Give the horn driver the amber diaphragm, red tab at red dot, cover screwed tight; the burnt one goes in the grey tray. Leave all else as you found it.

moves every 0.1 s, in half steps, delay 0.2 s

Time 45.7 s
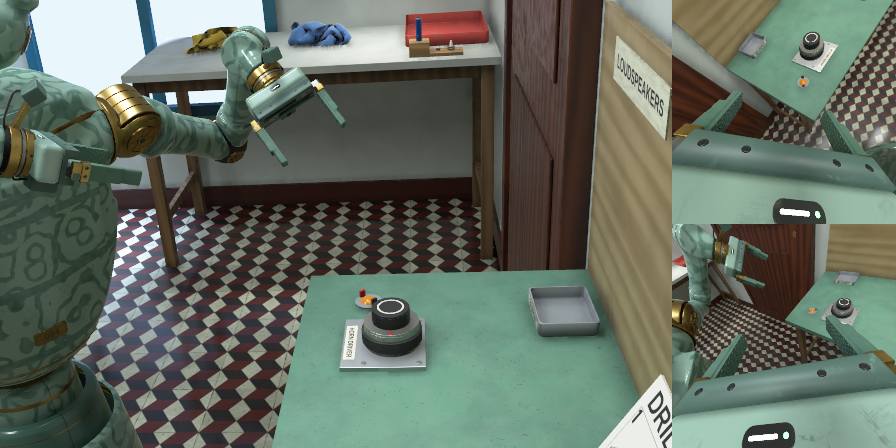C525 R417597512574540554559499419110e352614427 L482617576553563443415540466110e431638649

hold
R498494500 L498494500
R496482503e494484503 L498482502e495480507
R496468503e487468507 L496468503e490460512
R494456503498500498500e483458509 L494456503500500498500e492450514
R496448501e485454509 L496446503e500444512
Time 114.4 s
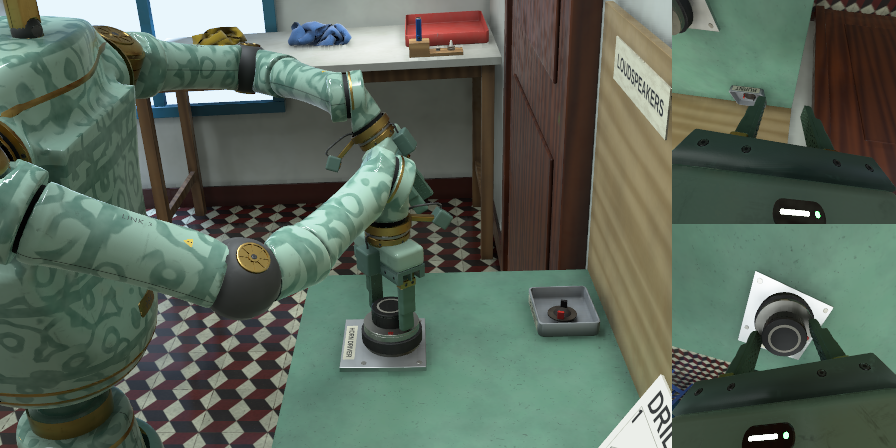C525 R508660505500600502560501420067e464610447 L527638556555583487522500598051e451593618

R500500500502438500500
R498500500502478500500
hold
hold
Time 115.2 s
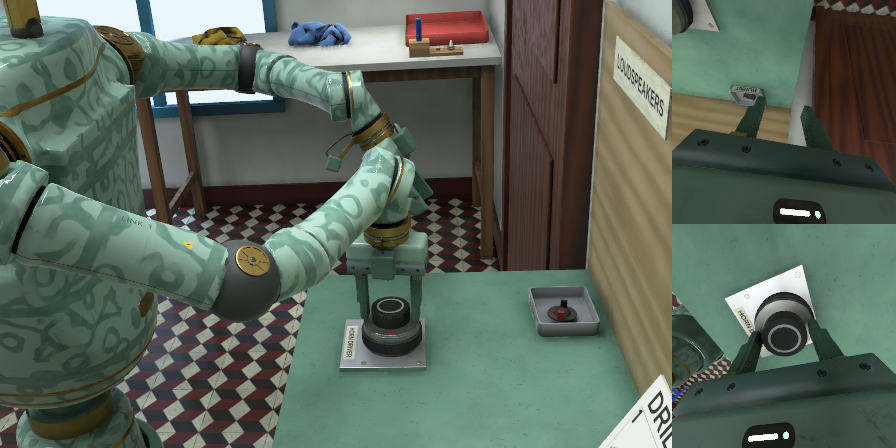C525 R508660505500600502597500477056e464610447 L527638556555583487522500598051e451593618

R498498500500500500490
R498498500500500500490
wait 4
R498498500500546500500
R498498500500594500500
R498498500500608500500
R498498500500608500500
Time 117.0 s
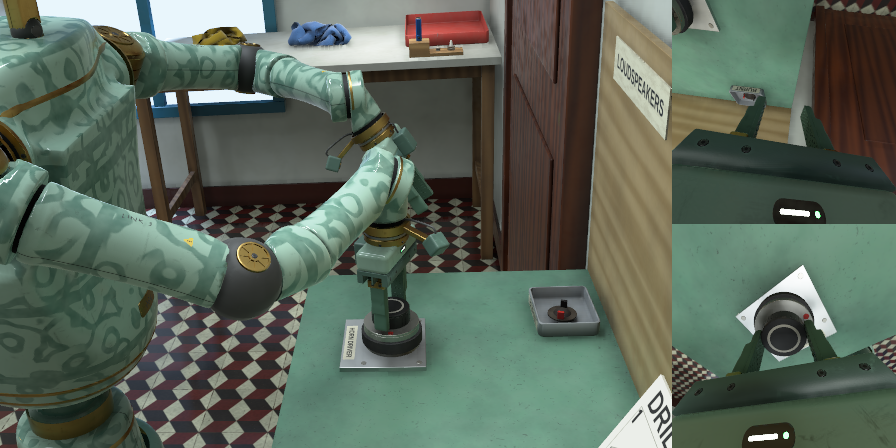C525 R508660505501600502446502416055e465609446 L527638556555583487522500598051e451593618

R500498500500608500500
R500498500500608500500
R500498500500610502500
R498498500500610502500
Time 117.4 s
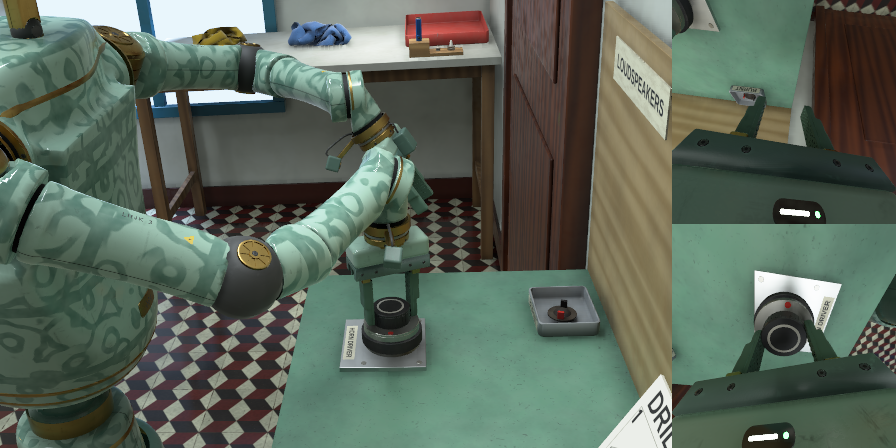C525 R508660505501600502401501483055e465609446 L527638556555583487522500598051e451593618

R498498500500608500500
R498498500500606500500
R498498500502610502500
R498498500502610502500
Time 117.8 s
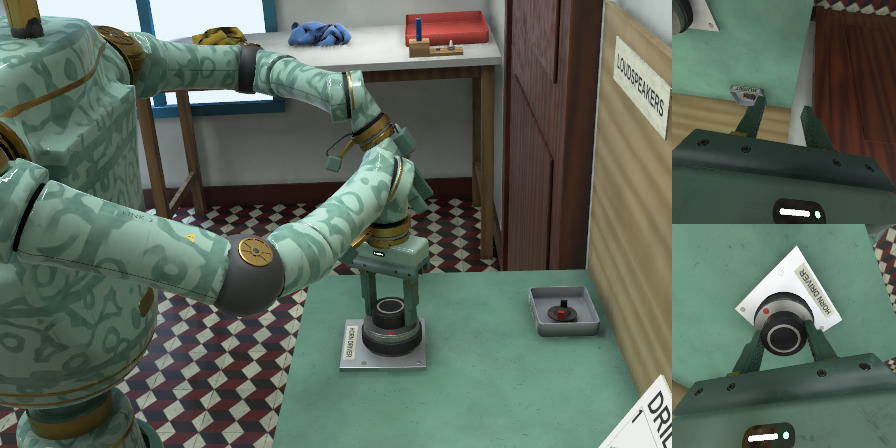C525 R508660505501600502421500562055e465608446 L527638556555583487522500598051e451593618

R500498500500608500500
R500498500502606500500
R500498500502608500500
R500498500502608500500
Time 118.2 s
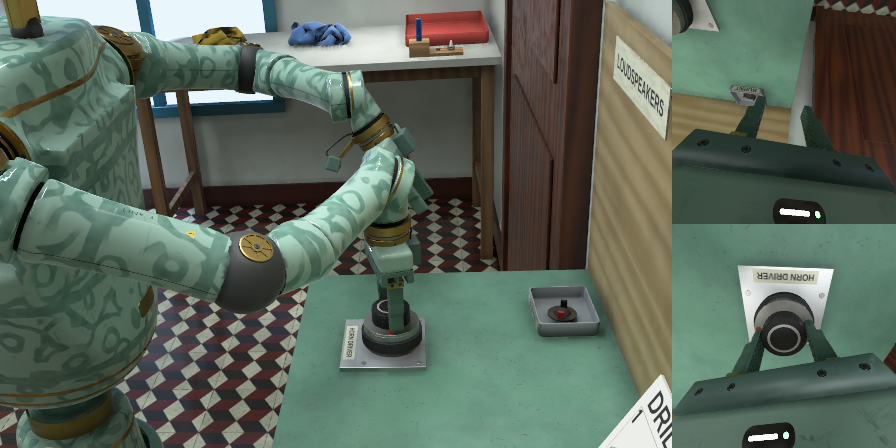C525 R508660505501600502494499600055e466607446 L527638556555583487522500598051e451593618

R500498500502610500500
R500498500502602500500
R500498500502562500500
R500498500502522500512
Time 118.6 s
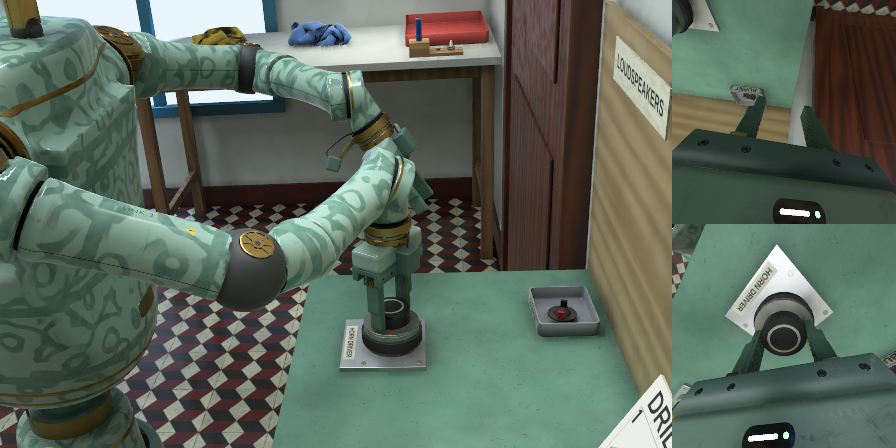C525 R508660505500600502569499573055e466606446 L527638556555583487522500598051e451593618

hold
hold
R498500500
R498500500500492500500
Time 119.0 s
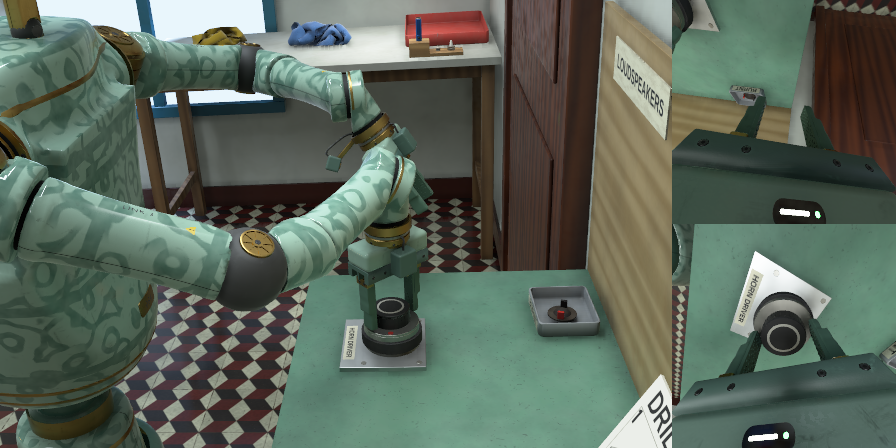C525 R509660505501600502581498558067e466606445 L527638556555583487522500598051e451593618

R498498500500454500500
R498498500500412500500
R498500500500394500500
R498500500500390500500
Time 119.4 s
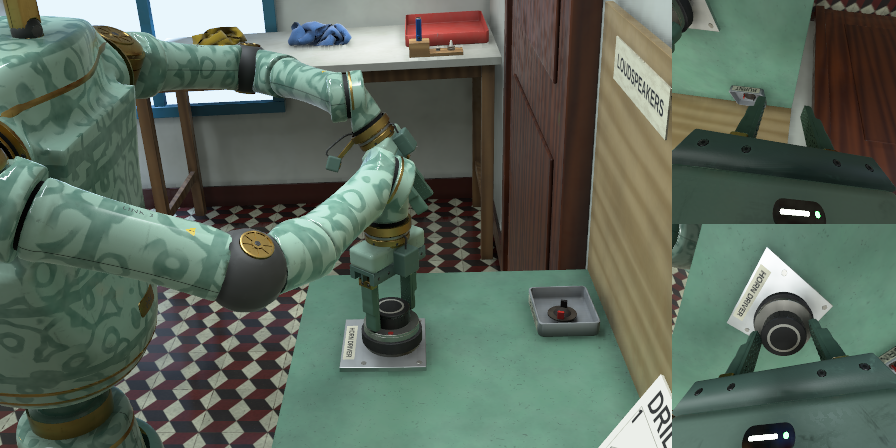C525 R508660505500600502564498576067e466606445 L527638556555583487522500598051e451593618

R500500500500390500500
R500498500500392498500
R500498498500392498500
R500498498500392500500
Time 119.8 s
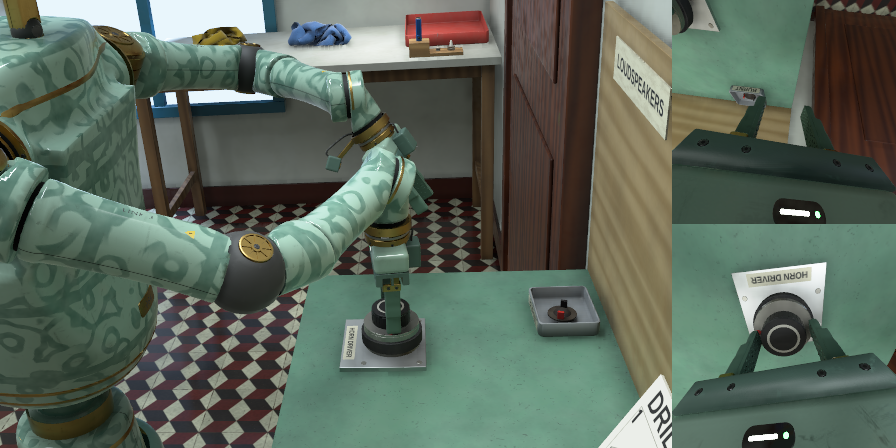C525 R508660506500600502486498599067e466607446 L527638556555583487522500598051e451593618

R500500500500392500500
R498500500500392500500
R498500500500394500500
R498498500500392500500
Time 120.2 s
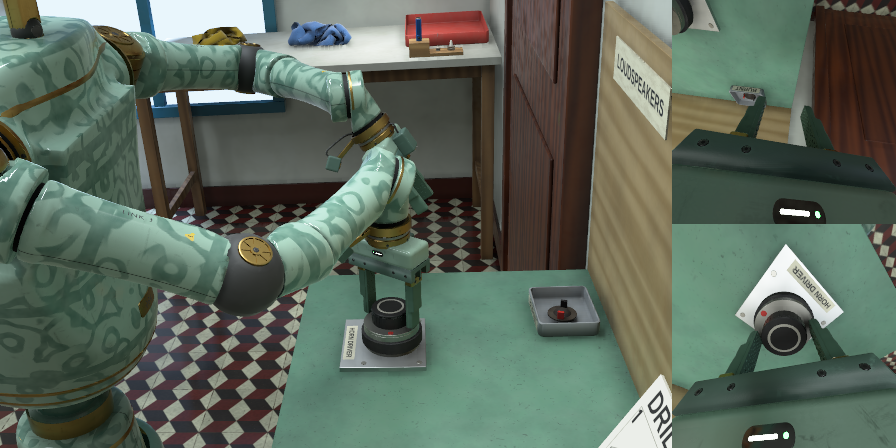C525 R509660505500600502417499556067e465608446 L527638556555583487522500598051e451593618

R500498500500392498500
R500500500500392498500
R498500500500390500500
R498498500500392500500
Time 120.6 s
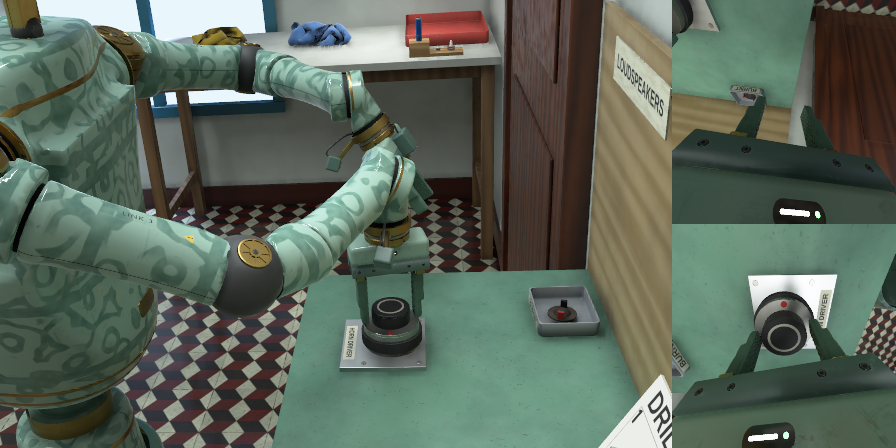C525 R509660505501600502403501477067e465608446 L527638556555583487522500598051e451593618

R500498498500394500500
R500500498500392500500
R500500500502392500500
R500498500502392498500
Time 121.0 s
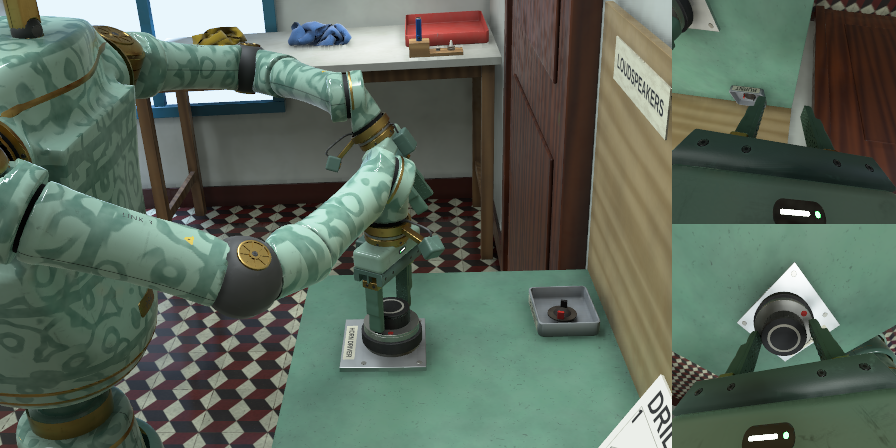C525 R508660505500600502452502412067e465609447 L527638556555583487522500598051e451593618

R498498500500392498500
R498500500500392500500
R500500500500392500500
R500498500500392500500
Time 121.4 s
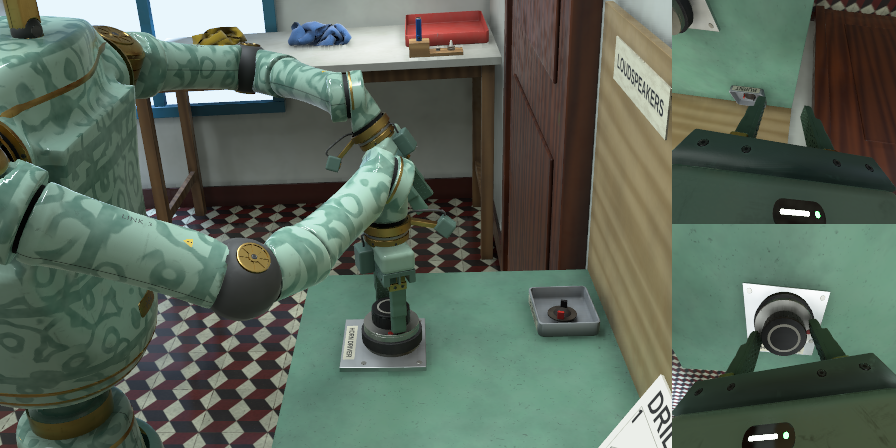C525 R508660505501600502533502405067e464609447 L527638556555583487522500598051e451593618

R498498500500392500500
R498500500500400500500
R498500500500438500500
hold
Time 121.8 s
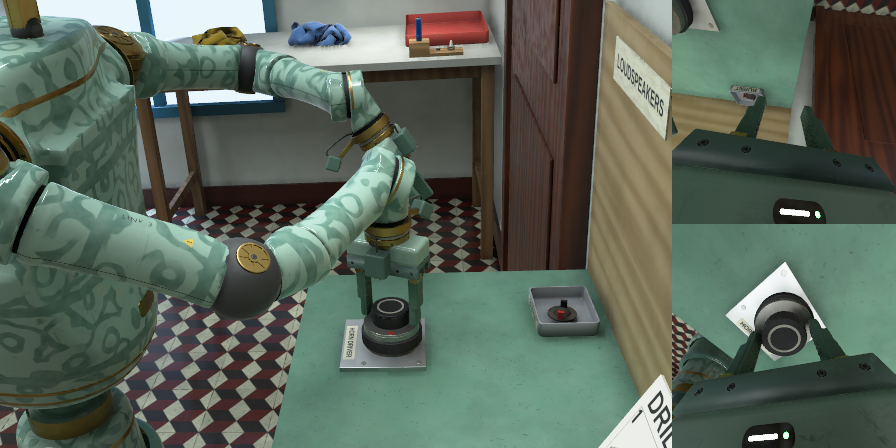C525 R508660505500600502592500460067e464610447 L527638556555583487522500598051e451593618

hold
hold
R500498498502500500460
R500498498502500500460
R500500500500500500460
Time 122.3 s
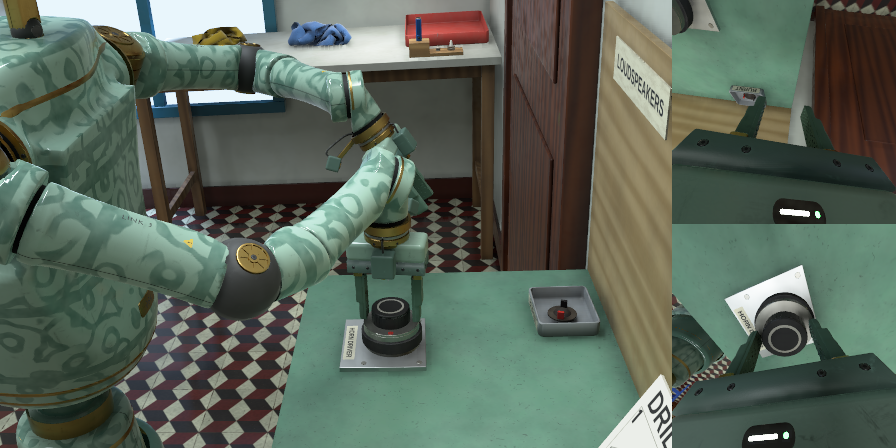C525 R508660506500600502597500477067e464610447 L527638556555583487522500598051e451593618

R498500500500500500490
R498500500500500500490
R498500500500500500490
hold
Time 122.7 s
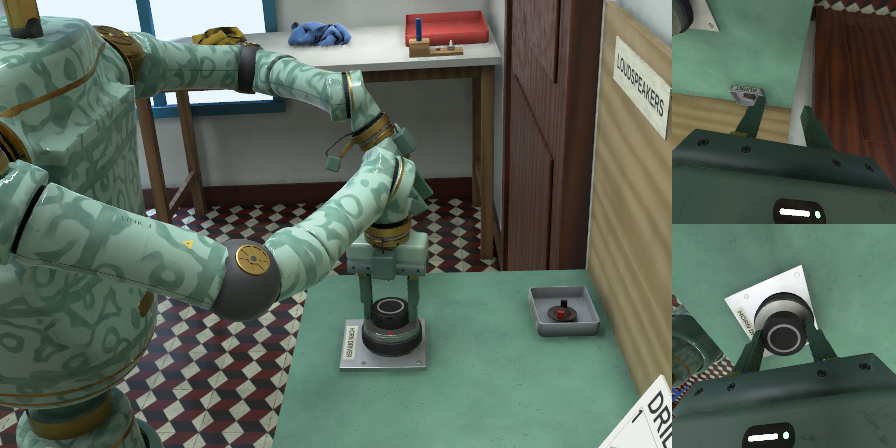C525 R508660505500600502597500477055e464610447 L527638556555583487522500598051e451593618

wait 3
R498500500500546500500
R498500500500592500500
R498500500500608500500
R498500500500608500500
R498500500500610500500
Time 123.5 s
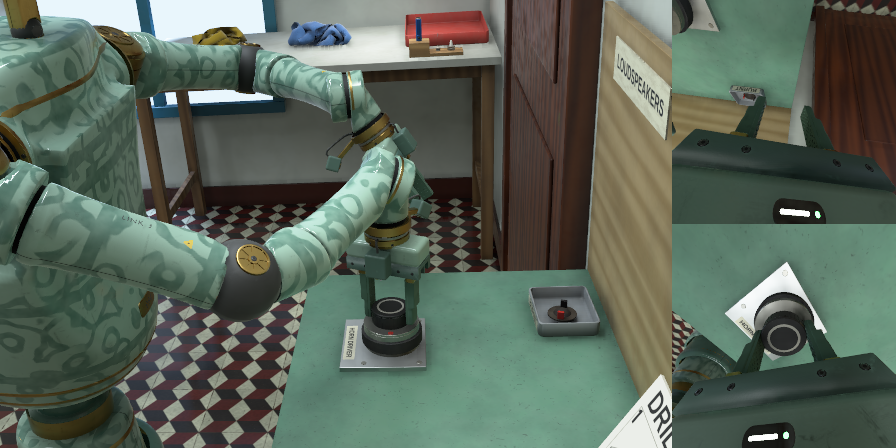C525 R508660505501600502584501446055e464610447 L527638556555583487522500598051e451593618

R498500500500608500500
R498500500500608502500
R498500500500608502500
R498500500500608502500
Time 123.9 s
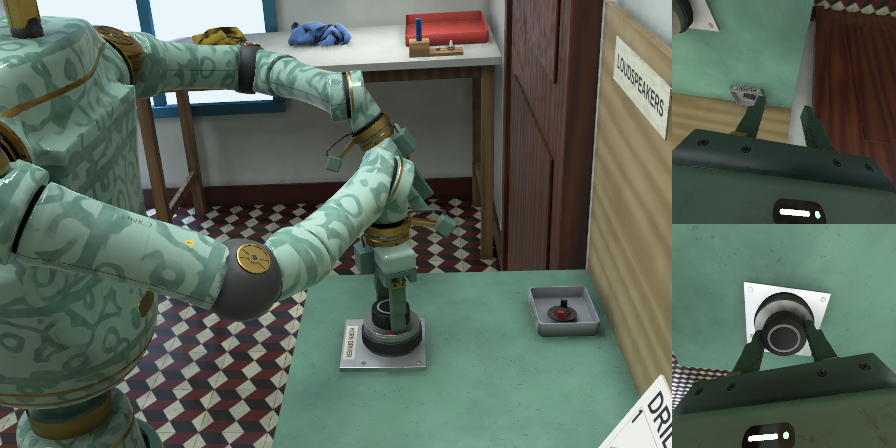C525 R508660505501600502516502401055e464609446 L527638556555583487522500598051e451593618

R498500500500610502500
R498500500500608502500
R498500500500610502500
R498500500500610502500
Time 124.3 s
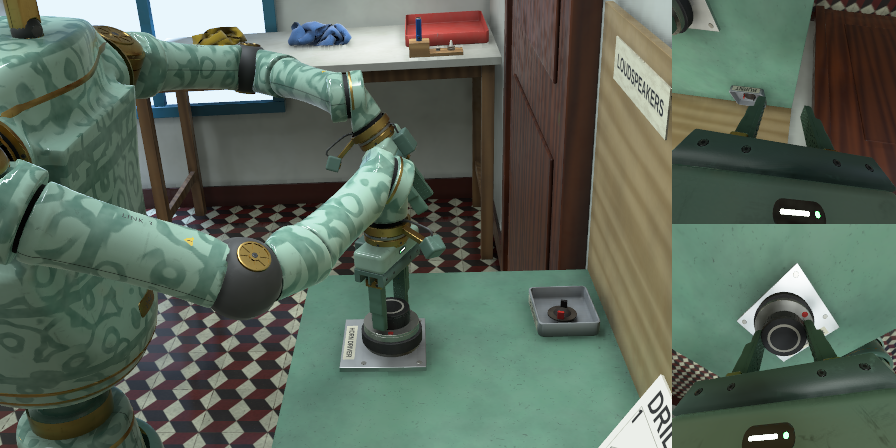C525 R508660505501600502438502422055e465609446 L527638556555583487522500598051e451593618

R498500500500608502500
R498500500500608502500
R498500500500608502500
R498500500500608502500
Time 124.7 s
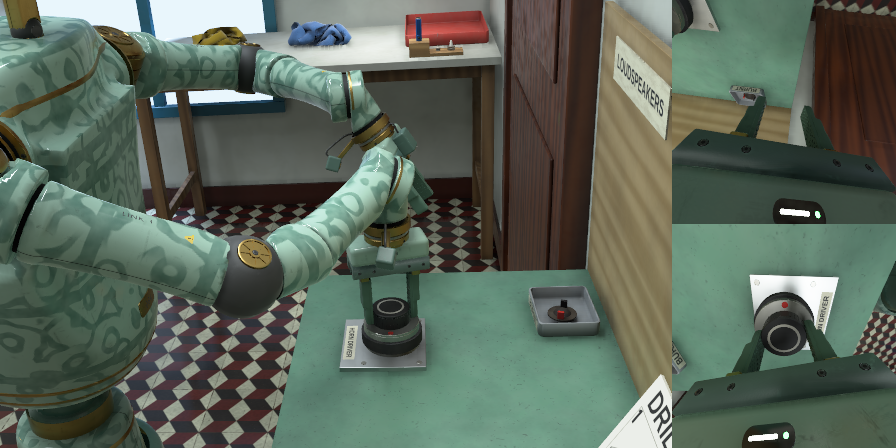C525 R508660505501600502400501494055e465608446 L527638556555583487522500598051e451593618

R498500500500608502500
R500500500502608500500
R500500500502610500500
R500500500502608502500
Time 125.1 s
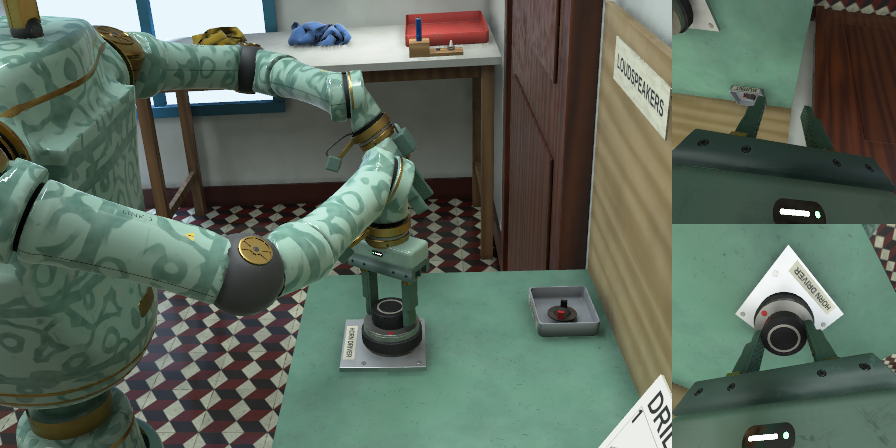C525 R508660505501600502428500570055e465608446 L527638556555583487522500598051e451593618

R500500500502608502500
R500500500502610500500
R500500500502608500500
R500500500502610500500
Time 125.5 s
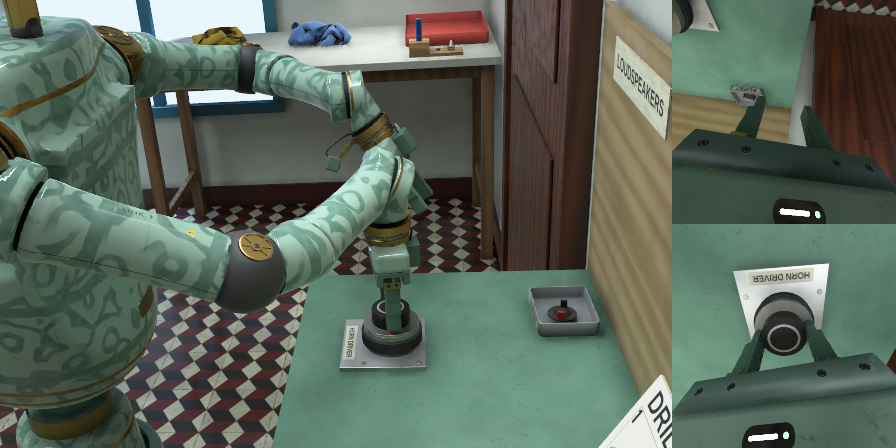C525 R508660505501600501504499600055e466607446 L527638556555583487522500598051e451593618

R500500500502604500500
R500498500500568500500
hold
hold
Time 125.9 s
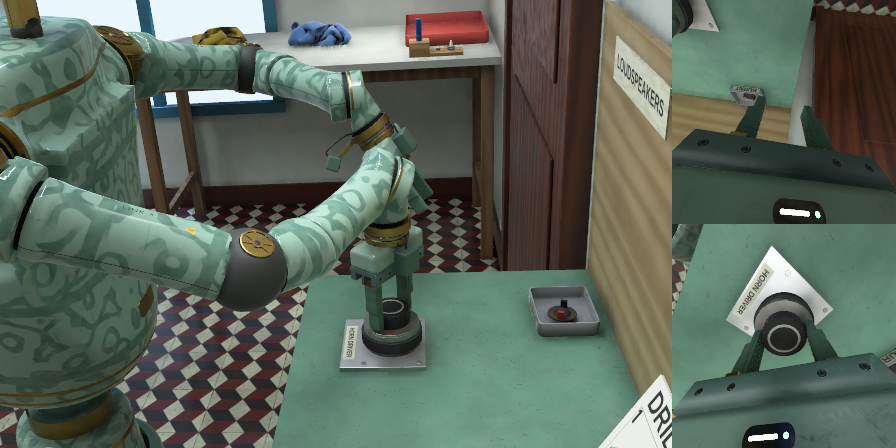C525 R508660505500600502573498568056e466606445 L527638556555583487522500598051e451593618

hold
R500498500502506500526
hold
hold
hold
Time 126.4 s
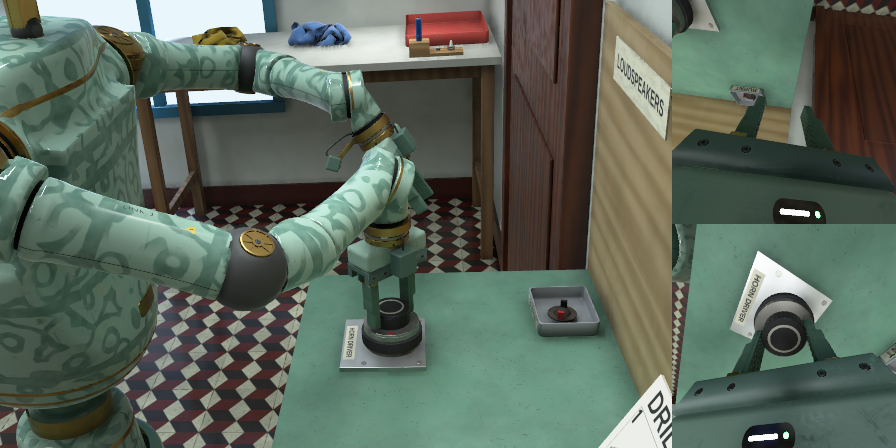C525 R508660506500600502580498560066e466606445 L527638556555583487522500598051e451593618

R500496500
R500490500
R500478498e502498498
R497466494500498498500
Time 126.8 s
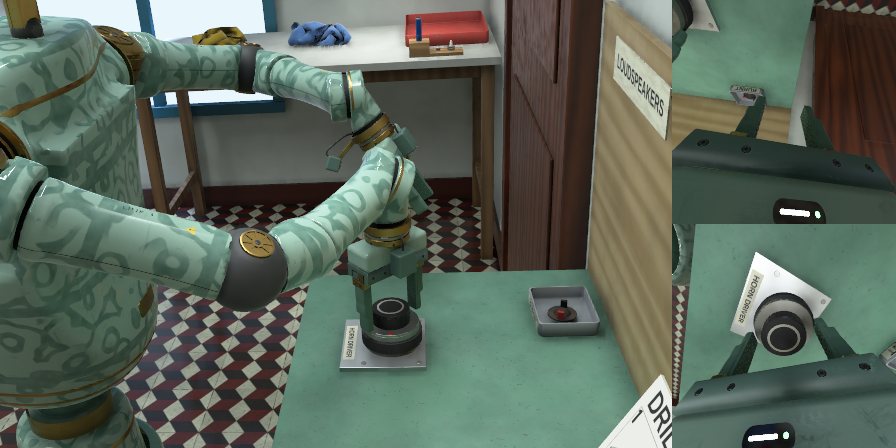C525 R508660505500600502581498559081e466606445 L527638556555583487522500598051e451593618

R495464485498496492500
R492464471499494484500
R488468458502490477500
R484474448501486473500
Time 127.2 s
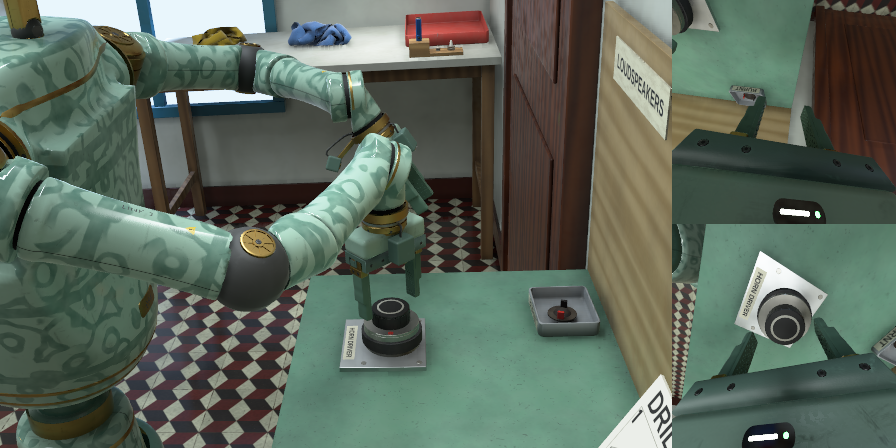C525 R508654504503600502580496560081e467604442 L527638556555583487522500598051e451593618

R481476443501484471500
R483474444501484471500
R483474444501486471500
R483474444500486469500
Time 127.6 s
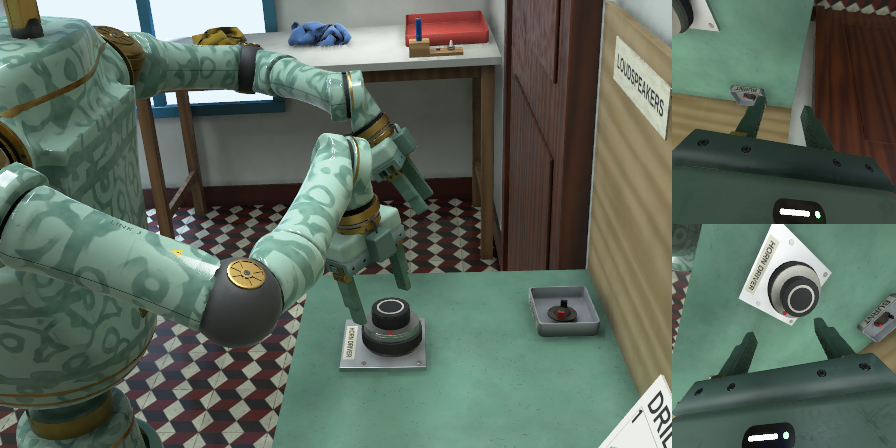C525 R505647493524597504571480567081e466605424 L527638556555583487522500597051e451593618

R484474446501486471500
R484472446501486473500e460512430
R485478456502488477500e463510444
R490486469501492484500
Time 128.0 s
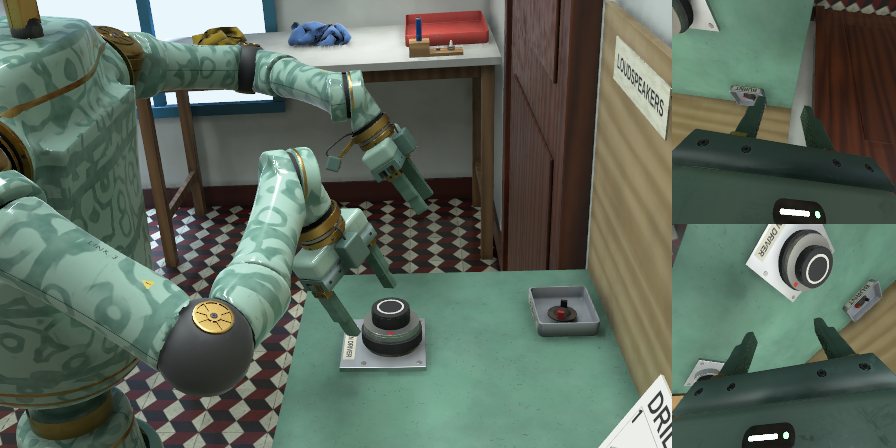C525 R501641481545589509557464574081e459607407 L527638556555583487522500597051e451593618

R495492485498496490500
R499496494
R500500500500500500500
R500500500
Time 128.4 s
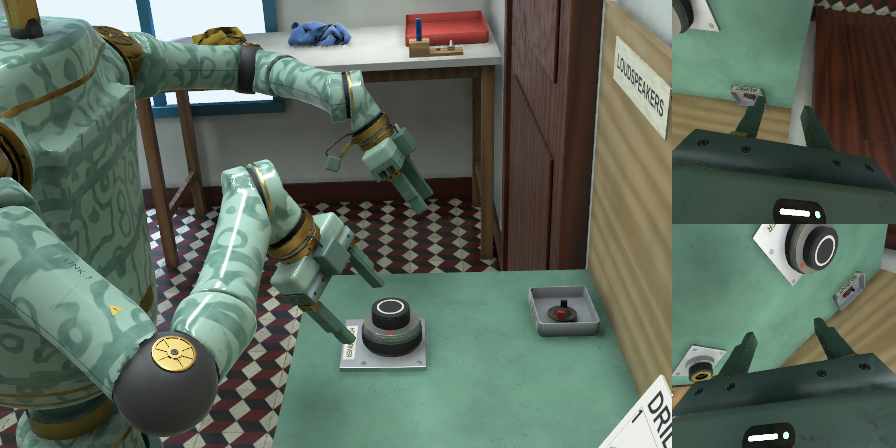C525 R499637473556582512546457577081e453608398 L527638556555583487522500598051e451593618

hold
hold
hold
hold
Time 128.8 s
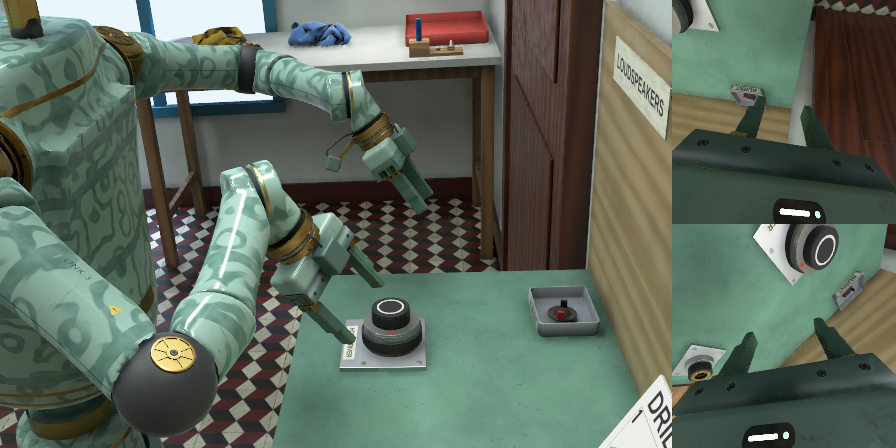C525 R499638473556582512546457577081e453608398 L527638556555583487522500598051e451593618

hold
hold
hold
hold
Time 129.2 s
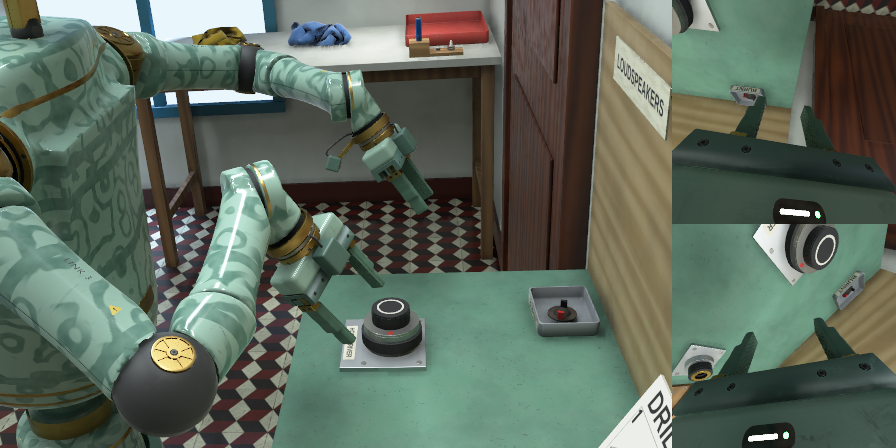C525 R499638473556582512546457577081e453608398 L527638556555583487522500598051e451593618

hold
hold
hold
hold
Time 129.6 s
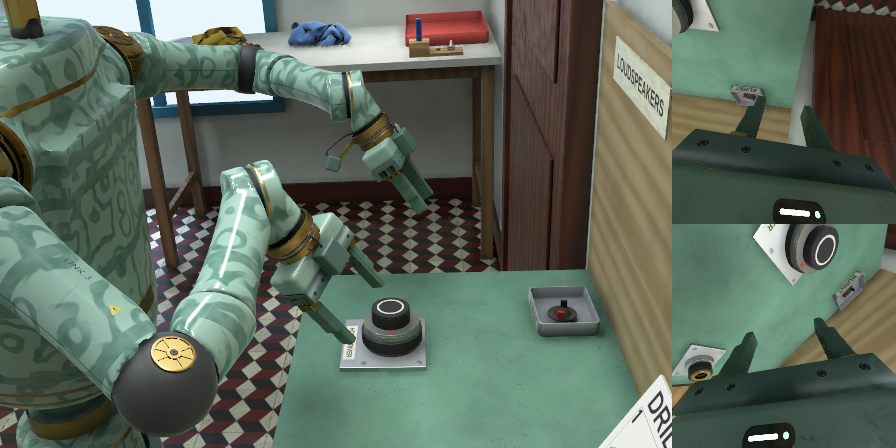C525 R499638473556582512546457577081e453608398 L527638556555583487522500598051e451593618

done
